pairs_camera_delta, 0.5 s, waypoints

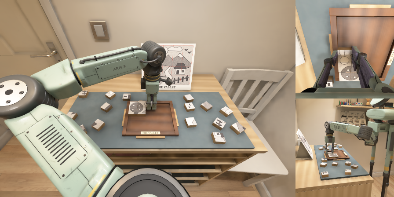R 18 20 571, 0 71 70, 0 70 -71, 39. Base. Head 0 45. Camera 467, 0 -71 -70

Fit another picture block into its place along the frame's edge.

position x=-2 y=+1 z=+1 rotation rx=-0.2 ry=+0.0 rz=+0.0 grip=-8 | base forward=+0 left=+0 turn_left=+0.0 | head pan=-0.1 tilt=+0.1
